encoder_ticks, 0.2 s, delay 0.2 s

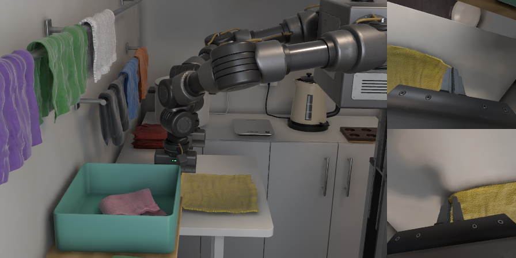R joints 77 0 -98 67 -74 -10 66, 545 -4 36, 4 6 -100, -100 0 -4, 7. L joints 86 25 -113 83 -63 -2 59, 569 223 47, 4 -1 -100, 100 0 4, 4. Torso joints 840. Base. Camera 497 1540 645, 2 -95 -30, -100 -2 1
2920,2044,934,2809,1211,1934,2804,7,3031,2327,758,2989,1329,2029,2717,4,840,0,0,2048

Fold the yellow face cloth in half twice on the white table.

2977,2075,896,2978,1226,1916,2942,7,3074,2392,782,3162,1308,1964,2808,6,840,0,0,2048
